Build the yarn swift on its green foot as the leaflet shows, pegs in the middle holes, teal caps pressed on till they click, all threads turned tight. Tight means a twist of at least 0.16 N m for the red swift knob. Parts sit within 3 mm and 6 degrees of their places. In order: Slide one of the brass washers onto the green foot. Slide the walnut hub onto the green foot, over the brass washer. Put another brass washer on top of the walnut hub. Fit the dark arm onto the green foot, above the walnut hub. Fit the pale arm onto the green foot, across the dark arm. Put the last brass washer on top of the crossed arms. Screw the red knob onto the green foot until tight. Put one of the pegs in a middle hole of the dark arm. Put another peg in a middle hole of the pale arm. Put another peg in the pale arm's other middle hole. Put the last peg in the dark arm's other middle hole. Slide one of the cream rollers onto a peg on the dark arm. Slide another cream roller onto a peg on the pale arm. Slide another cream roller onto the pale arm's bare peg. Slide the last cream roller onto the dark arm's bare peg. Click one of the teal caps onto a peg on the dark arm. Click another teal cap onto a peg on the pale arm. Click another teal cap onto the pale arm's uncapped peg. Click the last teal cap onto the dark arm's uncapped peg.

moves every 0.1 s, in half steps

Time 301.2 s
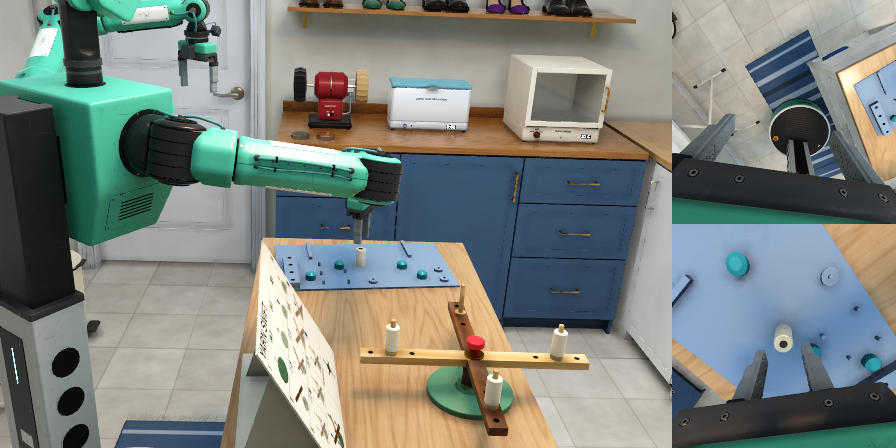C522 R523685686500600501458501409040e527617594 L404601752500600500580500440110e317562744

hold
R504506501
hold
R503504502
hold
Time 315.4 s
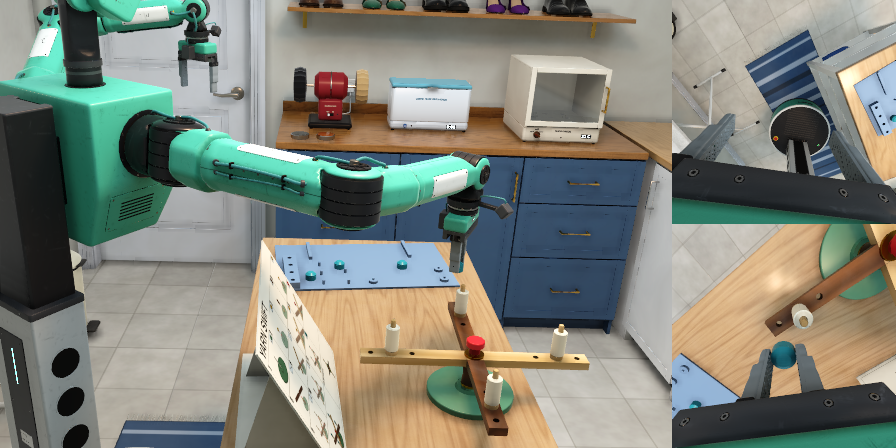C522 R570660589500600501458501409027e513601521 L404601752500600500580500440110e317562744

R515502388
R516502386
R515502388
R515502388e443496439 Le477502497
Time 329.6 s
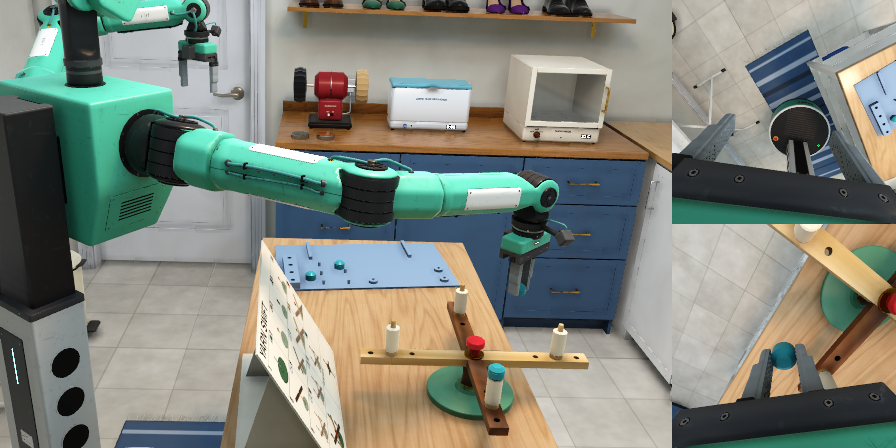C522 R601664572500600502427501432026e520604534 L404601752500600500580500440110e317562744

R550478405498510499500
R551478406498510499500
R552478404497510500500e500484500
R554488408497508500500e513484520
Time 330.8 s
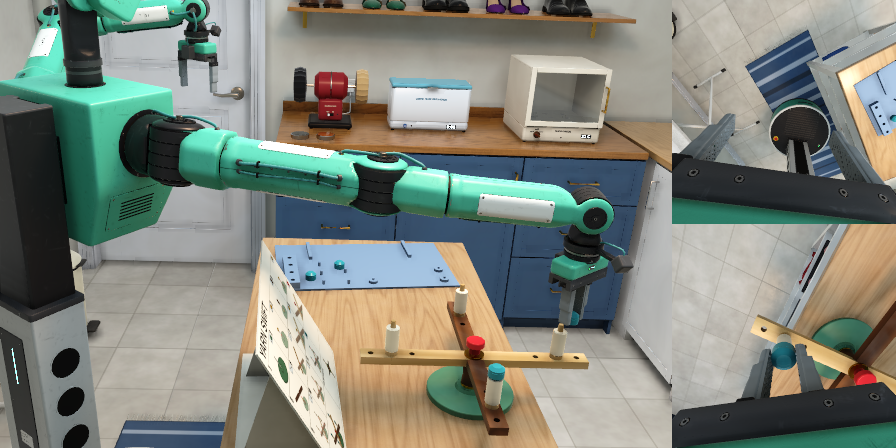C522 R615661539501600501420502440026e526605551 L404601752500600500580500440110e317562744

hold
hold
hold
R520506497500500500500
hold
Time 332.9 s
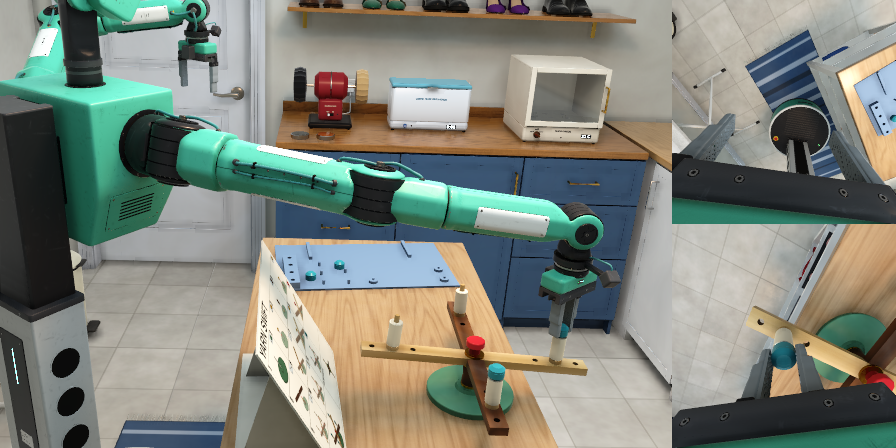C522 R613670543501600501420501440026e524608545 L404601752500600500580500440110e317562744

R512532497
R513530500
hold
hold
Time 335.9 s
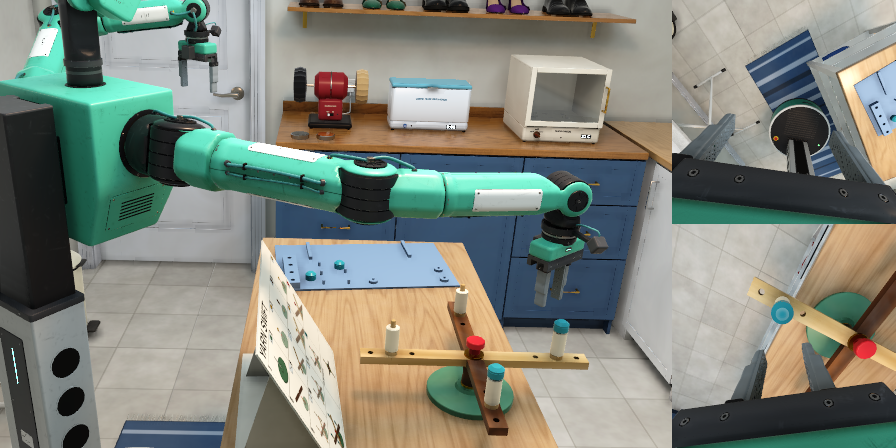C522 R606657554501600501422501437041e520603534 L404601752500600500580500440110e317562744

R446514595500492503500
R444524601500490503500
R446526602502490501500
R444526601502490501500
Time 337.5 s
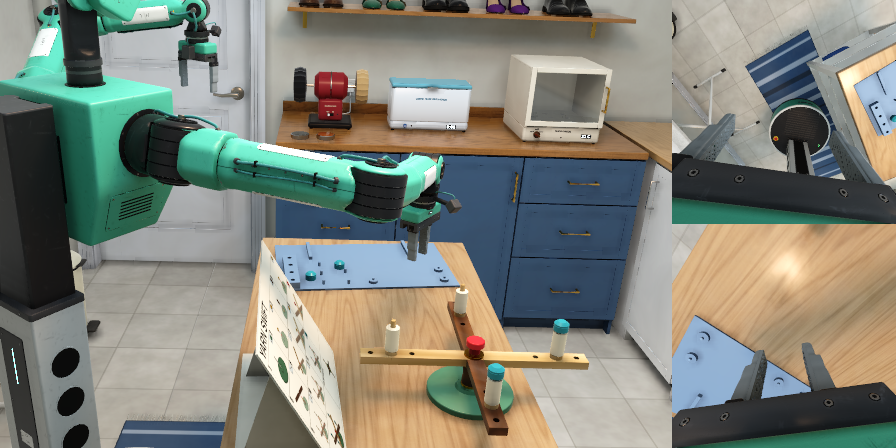C522 R552673635500600501442501418041e525607547 L404601752500600500580500440110e317562744

R428522586502490501500e515504554
R426522584499490502500
R424522583499492502500
R423522582500492500500
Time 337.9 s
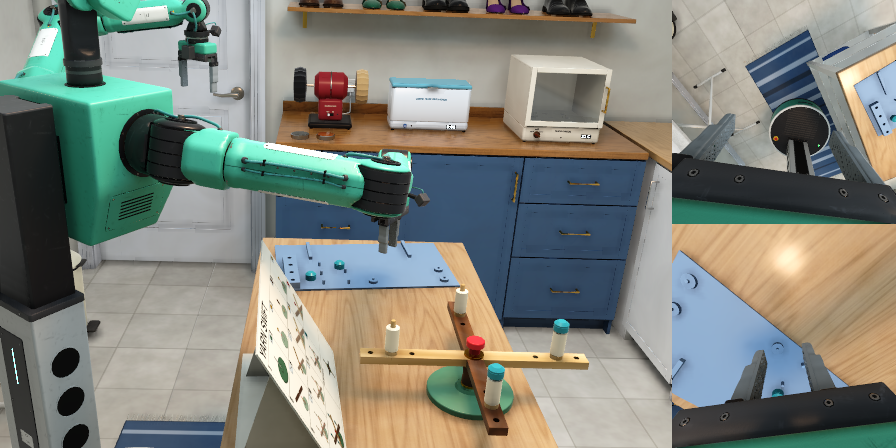C522 R536676653500600500448500415041e528610560 L404601752500600500580500440110e317562744

R423522582502490501500
R424522580502490501500
R423522582502490501500e502508587
R424522580500490500500
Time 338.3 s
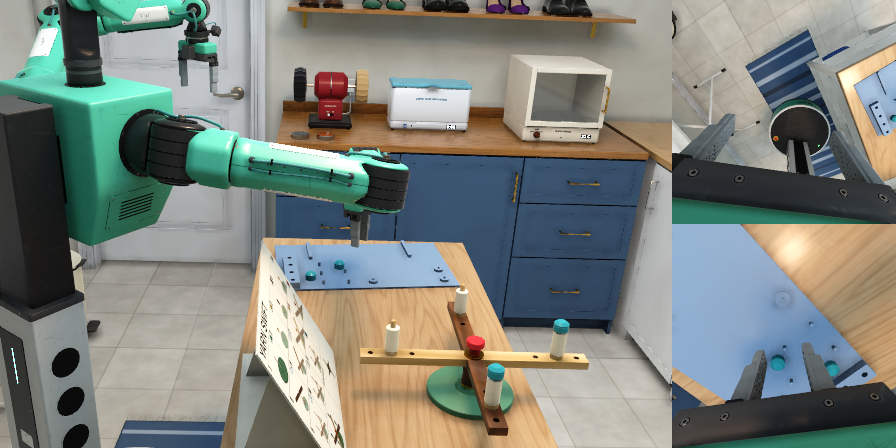C522 R519680670500600501454501411041e529614576 L404601752500600500580500440110e317562744

R430524575500492500500
R448528556500494500500
R468530536502496501500
R488522516
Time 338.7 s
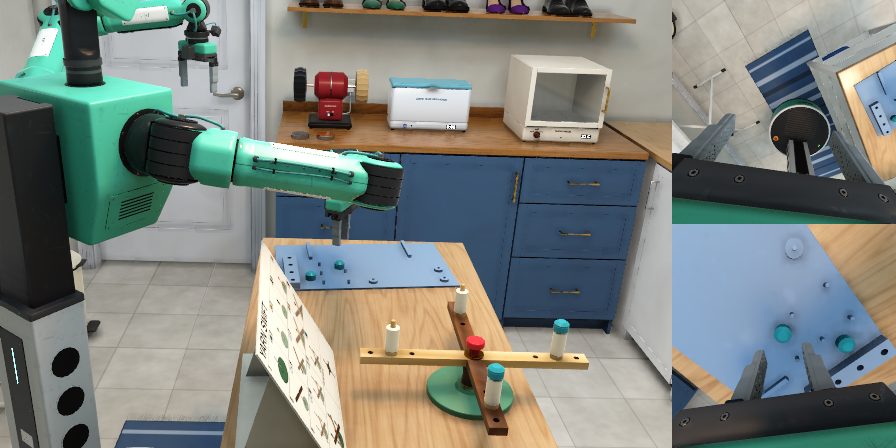C522 R509685681500600501458500409041e528618590 L404601752500600500580500440110e317562744

hold
hold
R503504502
R503508502
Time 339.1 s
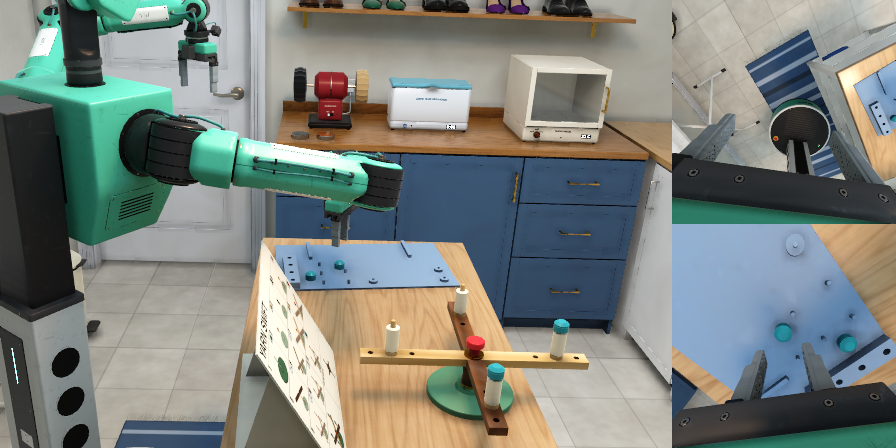C522 R509686681500600501458501409041e527618590 L404601752500600500580500440110e317562744

R504528501
R504550501
R504564501
R503568500
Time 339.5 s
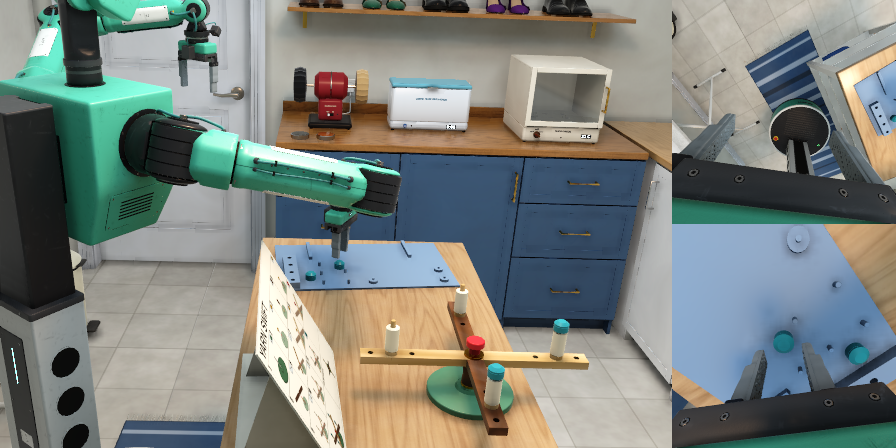C522 R509695681500600501458501409041e527622591 L404601752500600500580500440110e317562744

R503560500
R502548501
R502528501
R502512501
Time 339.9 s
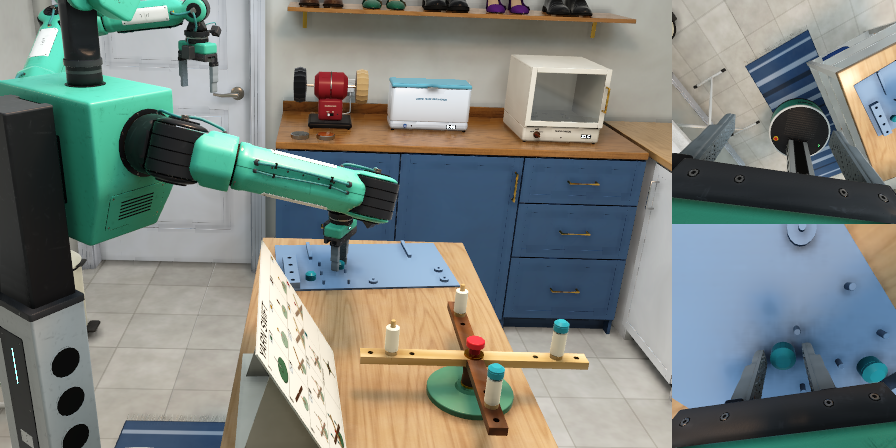C522 R509703681500600501458501409041e525626592 L404601752500600500580500440110e317562744

hold
R504504501500500500460
R504504501500500500460
R502504501500500500467
R502504501
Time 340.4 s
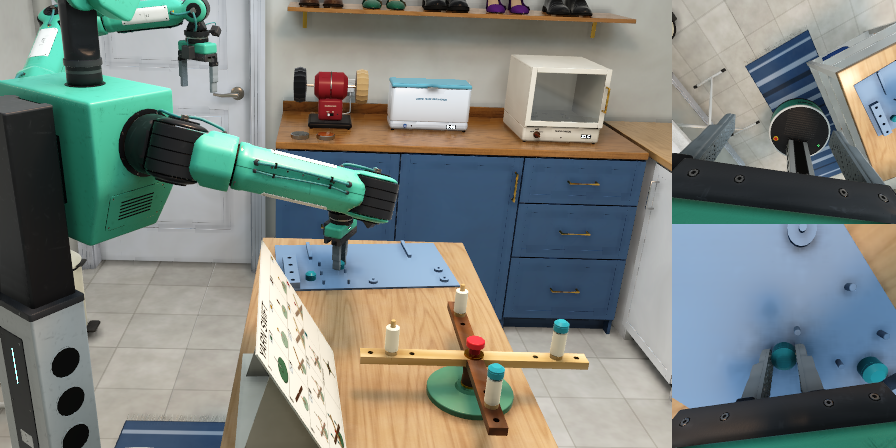C522 R509703681500600501458501409026e525626592 L404601752500600500580500440110e317562744

hold
hold
R505478494
R507452480
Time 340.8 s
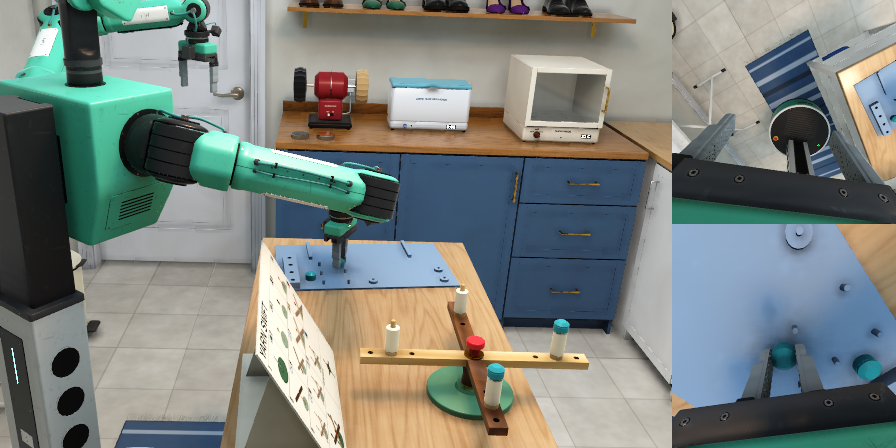C522 R509700680500600501458501409026e526625591 L404601752500600500580500440110e317562744

R515446446e516458449
R521458413e516456419
R526466397
R525472394
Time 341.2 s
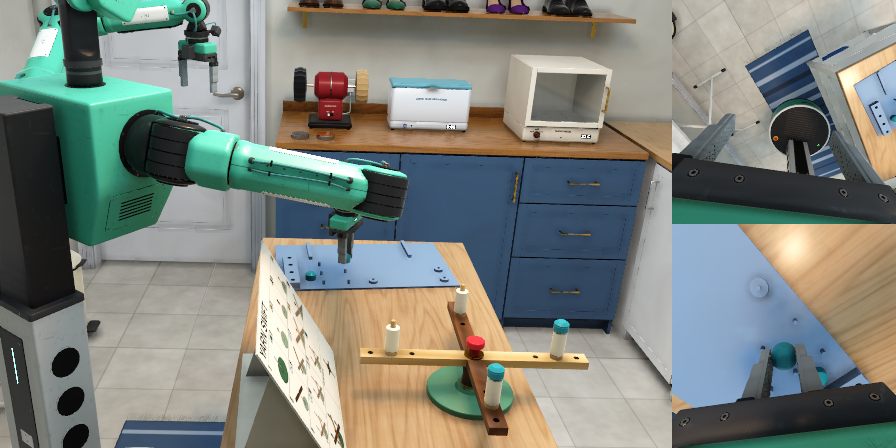C522 R513690661500600502458502409026e528617574 L404601752500600500580500440110e317562744

R525472394
R525474394
R524474395
R525472394
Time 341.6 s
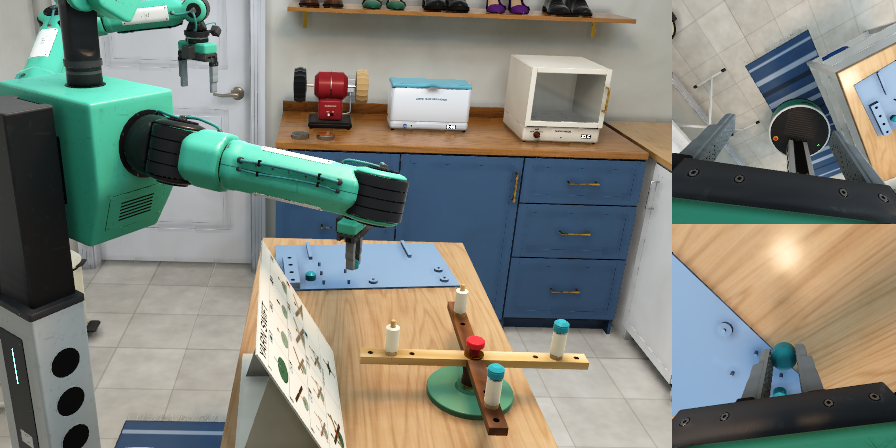C522 R517683639500600502458502409026e526611551 L404601752500600500580500440110e317562744

R526472392
R526472392
R525474394
R527472395
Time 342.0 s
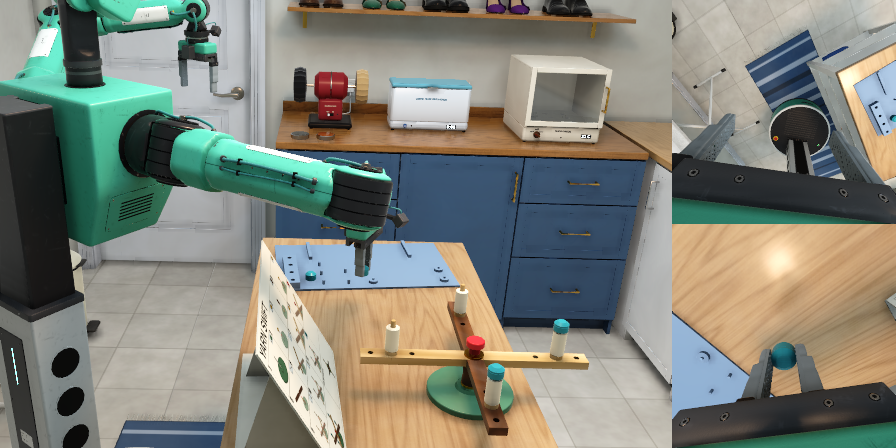C522 R522676615500600502458502409026e516604528 L404601752500600500580500440110e317562744

R527472395
R525474394
R525474394
R526472392e415474413
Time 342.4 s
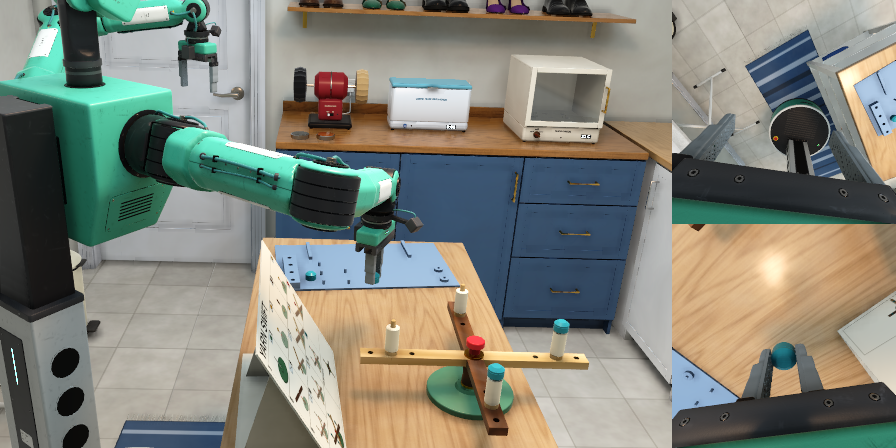C522 R527670592500600502458502409026e502596509 L404601752500600500580500440110e317562744

R525472394e412480421
R525472394499500502500e410480427
R526474392e411478438
R526472392e407478440
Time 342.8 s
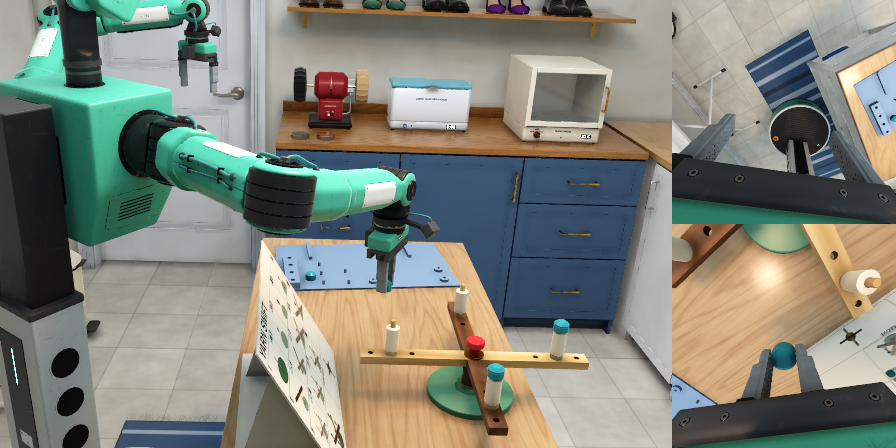C522 R531663569500600501458501409026e486592495 L404601752500600500580500440110e317562744

R526472392e410484447
R527472395e415482456
R526484397e422486464
R523494407e430492470
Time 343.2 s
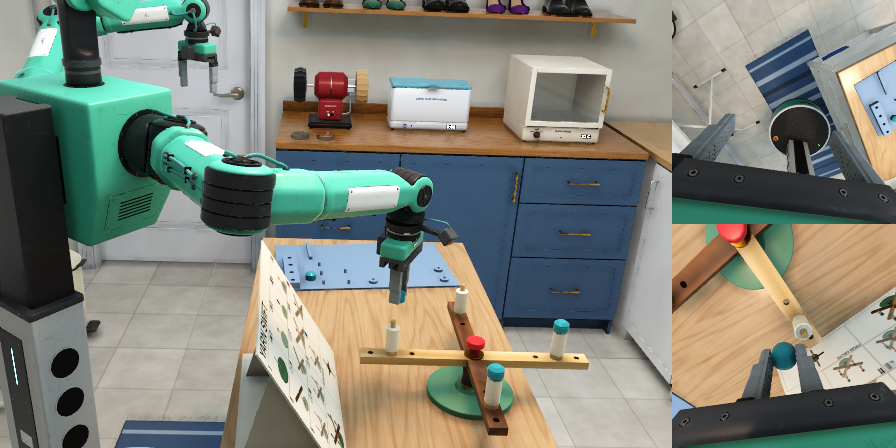C522 R535658546500600501458501409026e472590487 L404601752500600500580500440110e317562744

R518514436
R511530468
R507526490
hold
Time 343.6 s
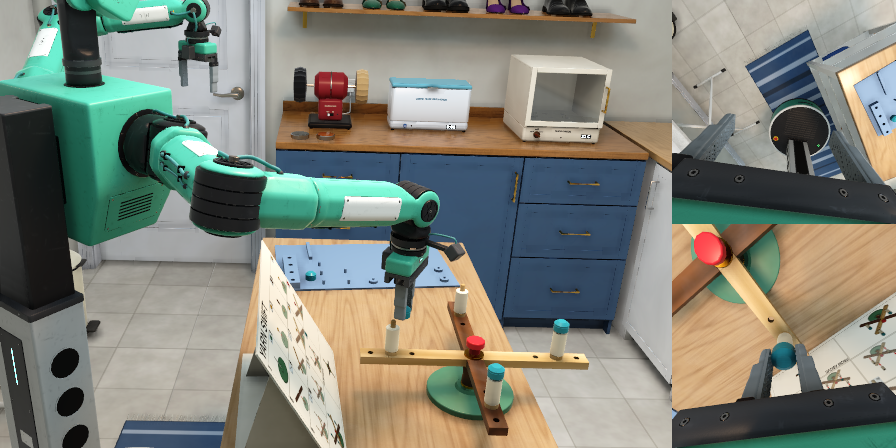C522 R537661540500600501458501409026e468590486 L404601752500600500580500440110e317562744

hold
hold
R491508506
R480514513
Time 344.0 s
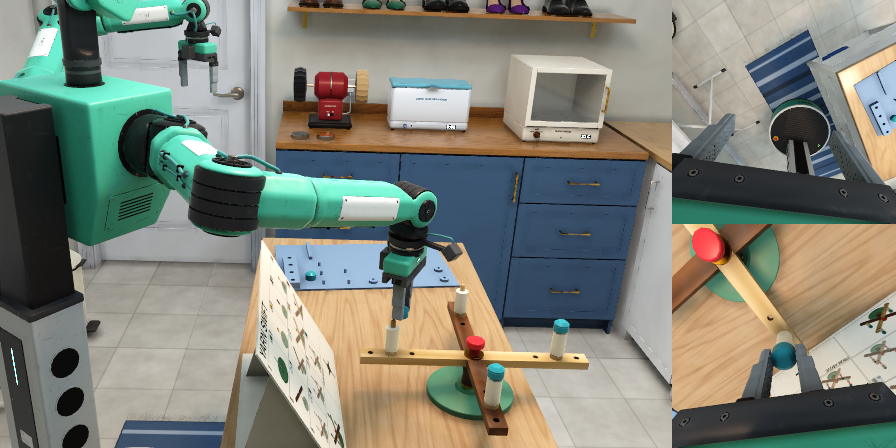C522 R535662541500600501458501409026e468589486 L404601752500600500580500440110e317562744

R483516512
R492514507
R499516502
R502518501
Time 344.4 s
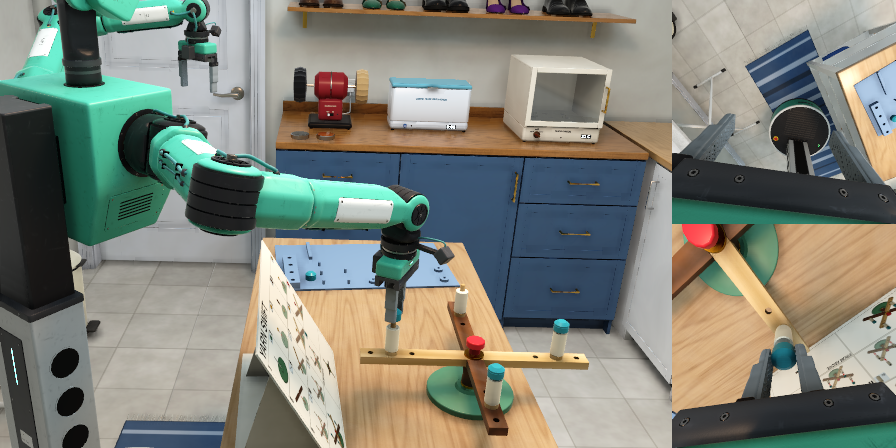C522 R533664542500600501458501409026e467589485 L404601752500600500580500440110e317562744

R503524500
R503528500e480500493
R504530501e480504493
R504530501e482504491
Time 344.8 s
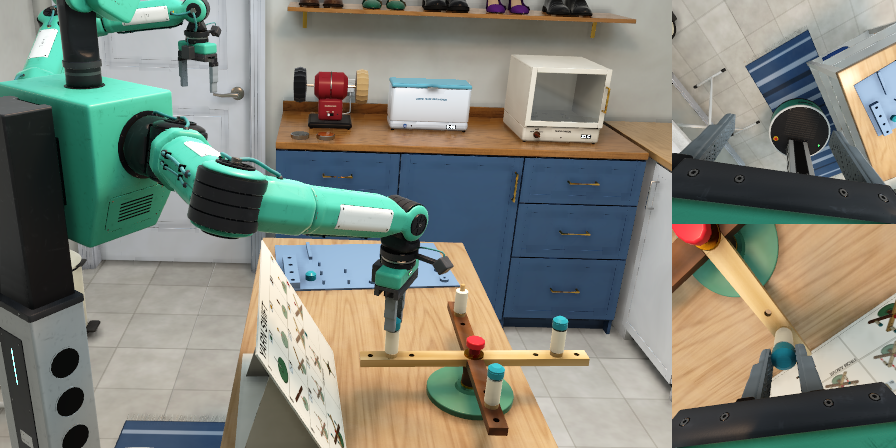C522 R533670542500600501458501409026e468590486 L404601752500600500580500440110e317562744

R503532500
R503532500
R503528500
hold
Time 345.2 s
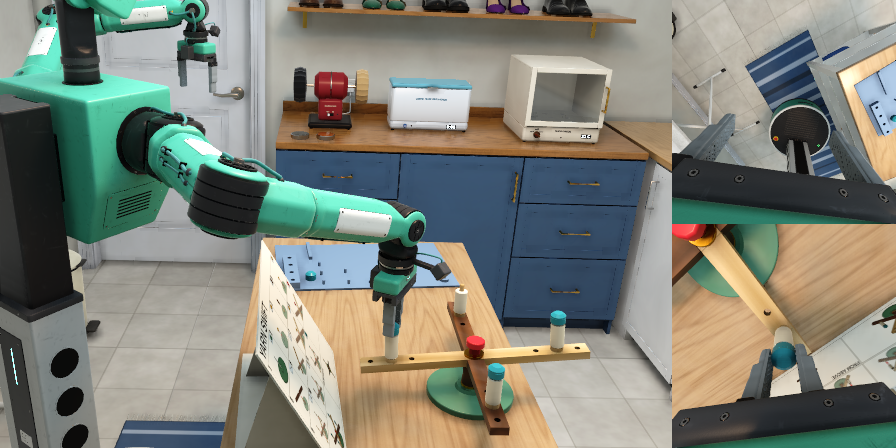C522 R533672542501600501458501409026e469591486 L404601752500600500580500440110e317561745

hold
hold
R505506496
R505494496
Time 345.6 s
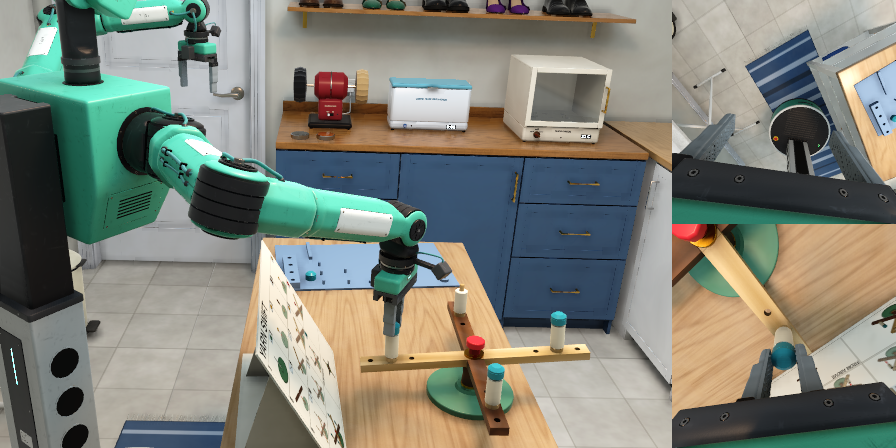C522 R533671542500600501458501409026e469591486 L404601752500600500580500440110e318561745

R504488498
R503484500500500500516
hold
R502498501
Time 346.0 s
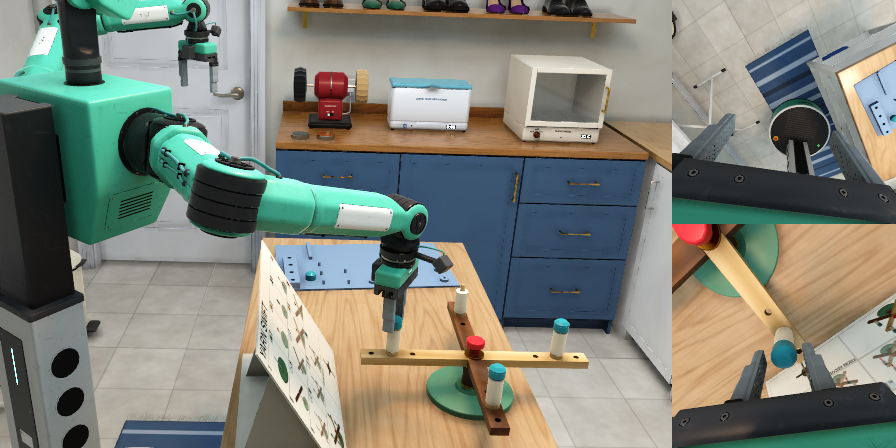C522 R533668542500600501458501409042e468590485 L404601752500600500580500440110e317561745

R504502501499500502500
hold
hold
hold
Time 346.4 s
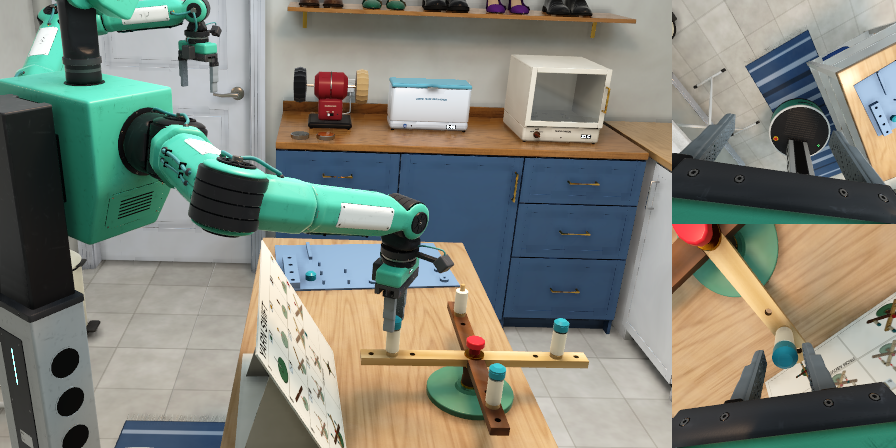C522 R533668542500600501458500409042e468590486 L404601752500600500580500440110e317561745

hold
R502478504e467494487
R499452512e465496486
R490454540
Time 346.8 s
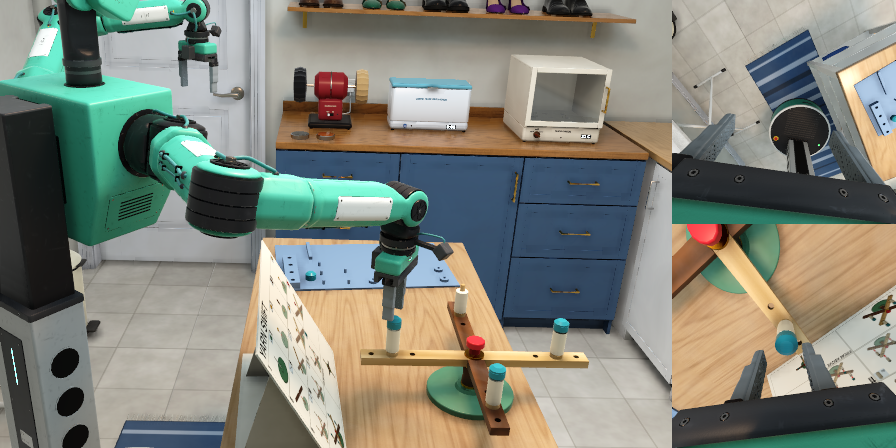C522 R532661544500600501458501409042e467590485 L404601752500600500580500440110e317562744

R478470572500498500500
R470498593
R468516601500498500500e530508513
R467528603
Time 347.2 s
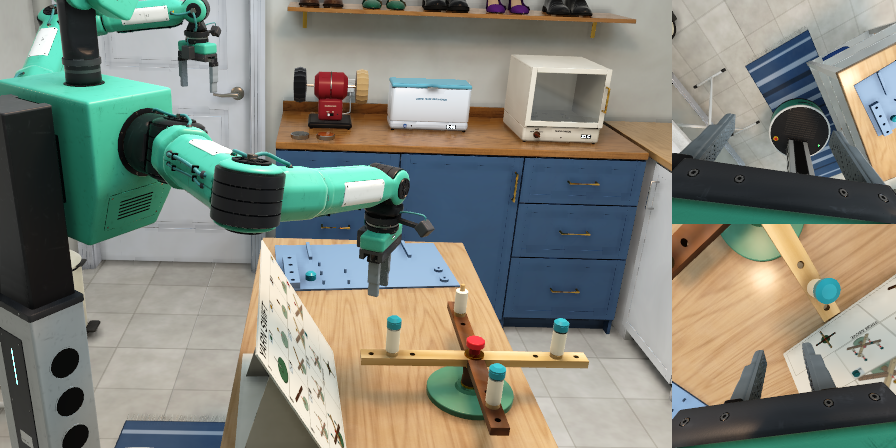C522 R525660564501600500460501409042e475590489 L404601752500600500580500440110e317562745

R467528600502498501500
R467526600
R467526600502498501500
R467526600e565520550
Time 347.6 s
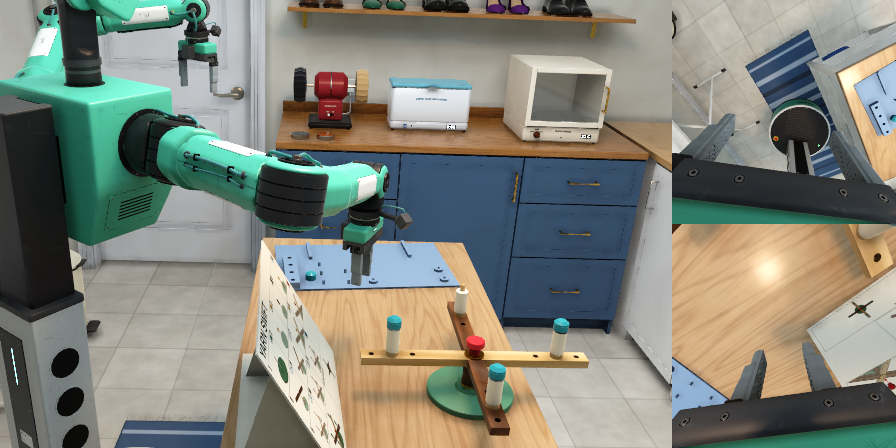C522 R518665585500600501461501408042e490592498 L404601752500600500580500440110e317562744

R467528600500496500500e569528558
R468528601
R466526602
R466526602502498501500
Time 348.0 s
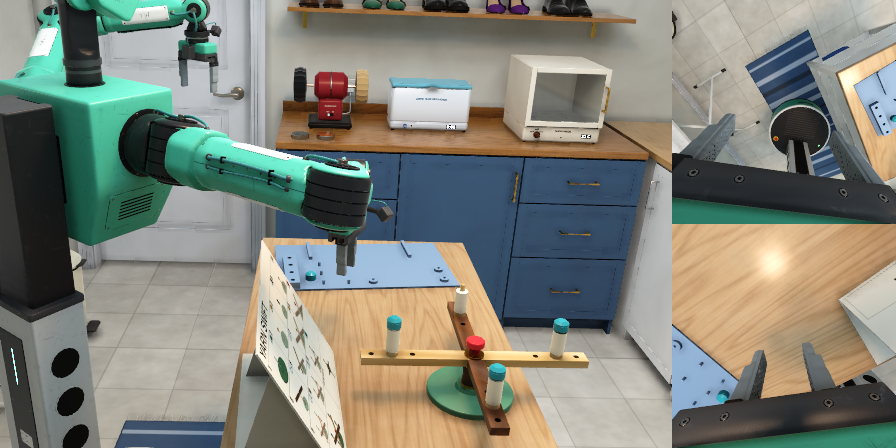C522 R510670607500600500462500407042e507598514 L404601752500600500580500440110e317562744

R466526602
R467526600502498501500
R467526600
R466528602501496498500
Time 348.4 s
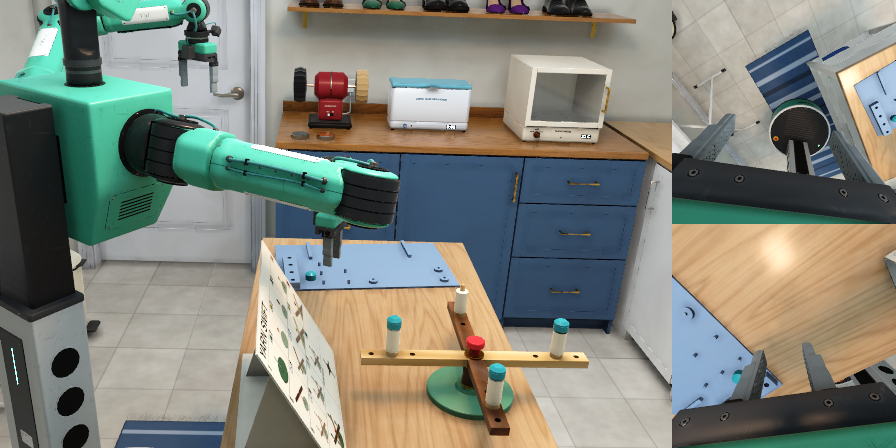C522 R503675628500600501464500407042e520606535 L404601752500600500580500440110e317562744

R466526602
R467526600e533526623
R468526599502498501500
R468526596
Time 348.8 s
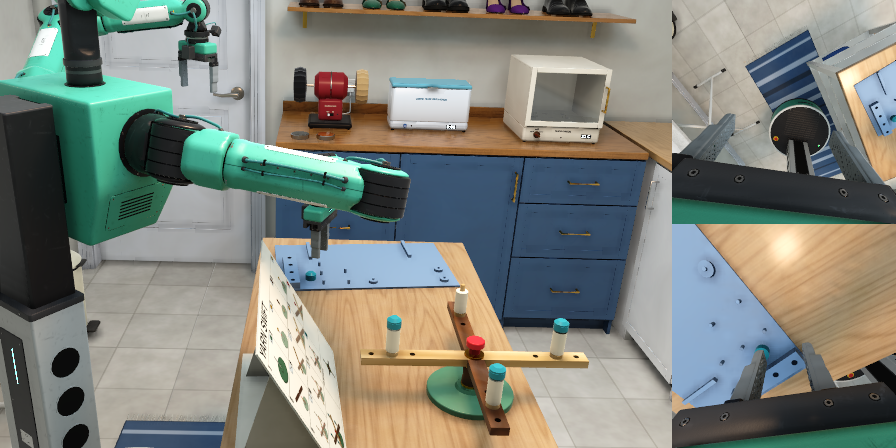C522 R495680650500600501465501406042e528612560 L404601752500600500580500440110e317562744

R468530589500498500500
R478532566500498500500
R489530542
R496520519
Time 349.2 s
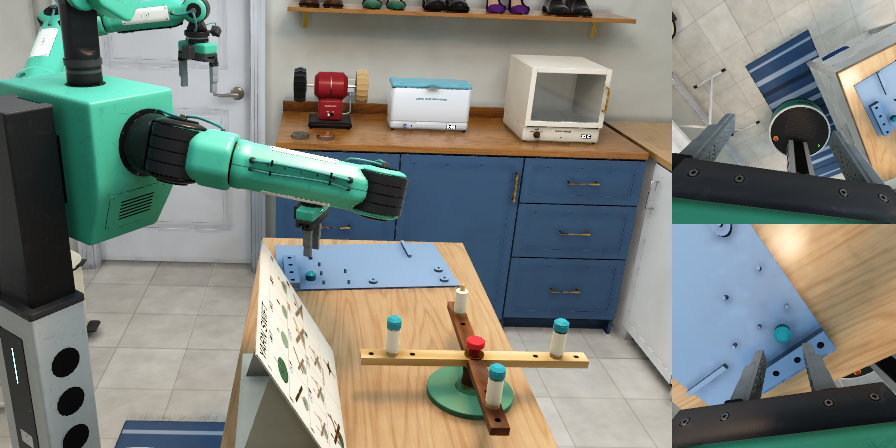C522 R490685662500600500466500406042e528618576 L404601752500600500580500440110e317562744

R501510506
hold
hold
R504528501
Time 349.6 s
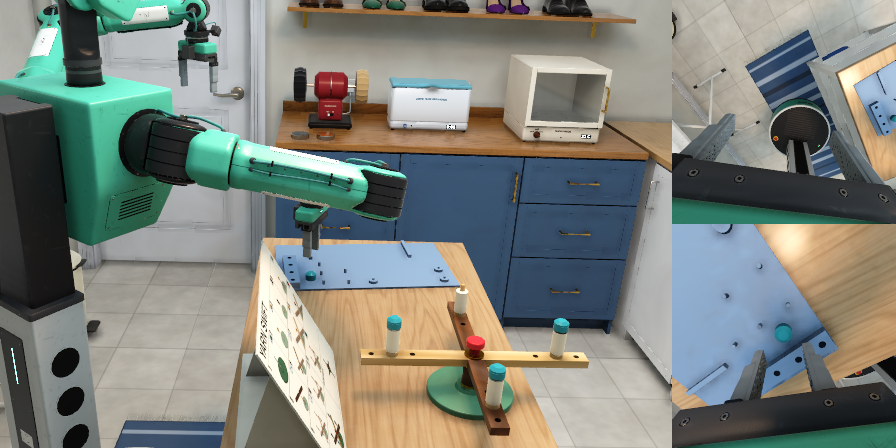C522 R490686663500600501466501406042e528619577 L404601752500600500580500440110e317562744

R504552501
R502564501
R502566501
R502560501
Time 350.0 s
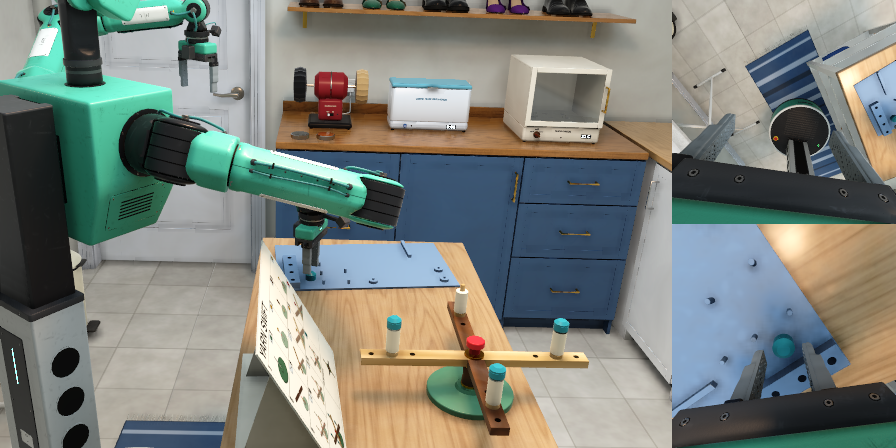C522 R490699662500600501466501406042e527624578 L404601752500600500580500440110e317562744

R503546500e499508512
R503528500
hold
hold
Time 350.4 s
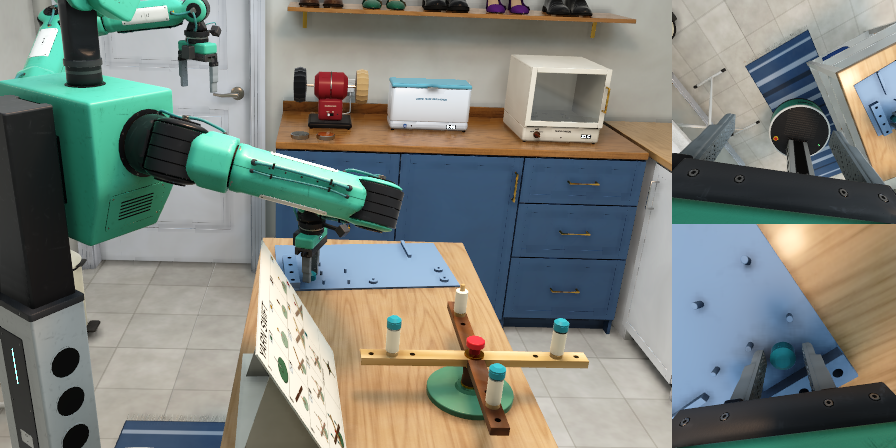C522 R490703662500600501466501406042e527625579 L404601752500600500580500440110e317562744

R502502501500500500460
R503504502500500500460
R503504502500500500468
hold
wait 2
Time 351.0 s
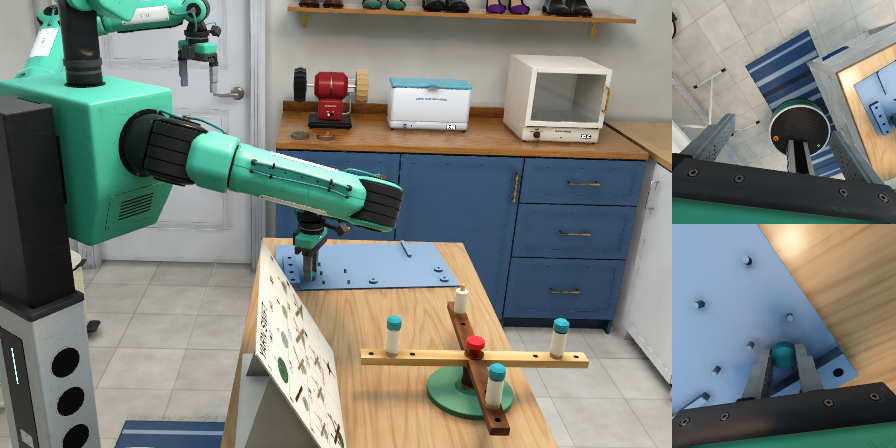C522 R490703663500600501466501406026e527625579 L404601752500600500580500440110e317562744

R508478496
R518452486
R542444464
R565452441
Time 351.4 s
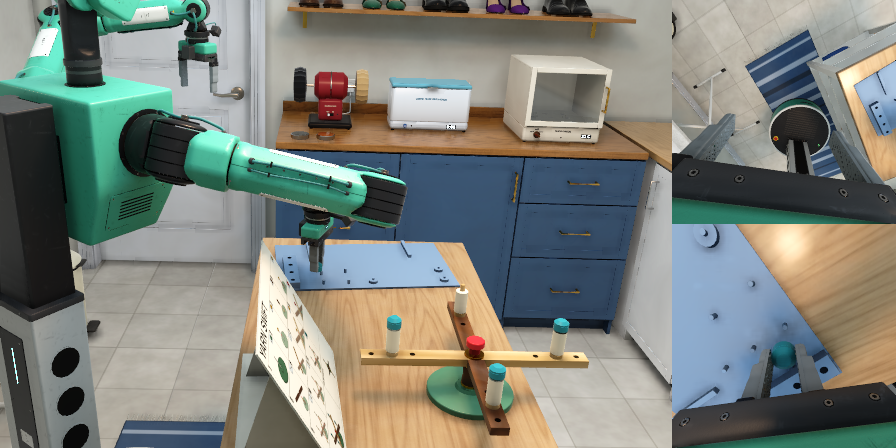C522 R496693657501600501466501406026e528621573 L404601752500600500580500440110e317562744

R579460429
R583466427
R583466427
R582466429
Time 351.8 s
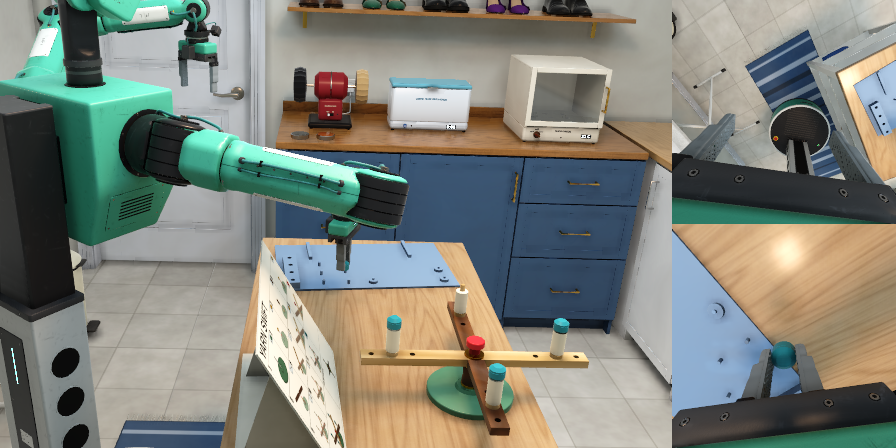C522 R513685641500600501466501406026e526613553 L404601752500600500580500440110e317562744

R582466429
R582466429
R584466426
R584468426
